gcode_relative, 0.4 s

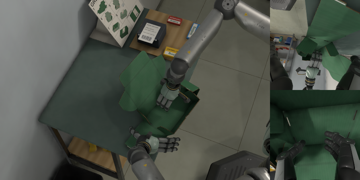R 546 -66 851, 11 -1 -99, 25 97 2, 54, tips 0 -36 145, 23 35 146, 0 35 146, -23 35 146. L 534 133 883, 0 -72 -69, 100 1 -2, 126, tips 0 103 125, 23 -103 129, 0 -103 129, -23 -102 128. Base. Camera 284 731 2371, 24 -45 -86, -92 -40 -5

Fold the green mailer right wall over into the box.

T1 G91 G1 X-0.3 Y-0.8 Z-32.8 A0.0 B0.0 C0.0 S54.3
T2 G91 G1 X-6.1 Y-24.2 Z-41.5 A-4.4 B-0.2 C2.7 S126.1
